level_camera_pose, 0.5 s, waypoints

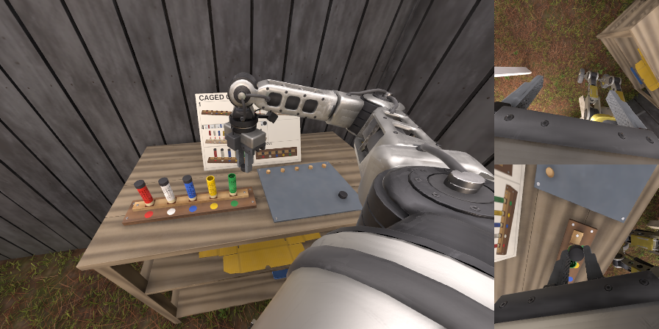R -8 303 380, 1 100 0, 67 0 -74, 24. L -446 118 -99, 0 100 0, 72 0 69, 110. Base. Head -44 38. Camera 437, 0 62 78, 100 0 0
R498576345501600500567500426024 L388530225500600500572500569110 B500500500 E500500

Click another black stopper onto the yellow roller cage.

R474573340500600500567500426000 E501500
